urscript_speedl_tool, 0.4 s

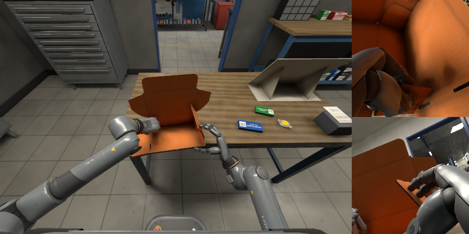R 104 493 314, -86 21 46, 26 -60 76, 85, tips 17 -4 123, 28 97 125, 6 98 124, -17 98 121. L -123 552 394, -18 88 44, -91 2 -41, 0, tips 14 -41 123, 24 -54 126, 6 -54 123, -14 -42 56. Base. Head 0 49. Camera 1390, 0 75 66, 100 0 0

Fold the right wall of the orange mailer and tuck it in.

speedl(in_tool([0.054, -0.067, 0.004, -0.23, -0.18, 0.06]), a=5) # right
rq_move(34) # right
set_thumb([0.000, 0.000, 0.000]) # right
set_index([0.000, 0.000, 0.000]) # right
set_middle([0.000, 0.000, 0.000]) # right
set_ring([0.000, 0.000, 0.000]) # right
speedl(in_tool([0.001, 0.000, -0.001, 0.00, 0.00, 0.00]), a=5) # left
rq_move(255) # left
set_thumb([0.000, 0.000, 0.000]) # left
set_index([0.000, 0.000, 0.000]) # left
set_middle([0.000, 0.000, 0.000]) # left
set_ring([0.000, 0.000, 0.000]) # left
set_base([0.000, 0.000, 0.000])
set_head([0.00, 0.00])
